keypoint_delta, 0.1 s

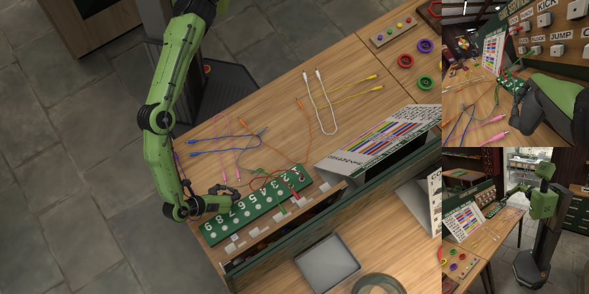R -66 1624 483, 28 68 67, 93 -1 -37, 1, tips 18 35 106, 19 57 108, 7 44 64, -10 43 56. Base. Camera 2512, -5 93 36, 100 6 0

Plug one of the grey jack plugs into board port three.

R500500500505501498496501501t501505498i501495498m500500500r500500500 B548499484
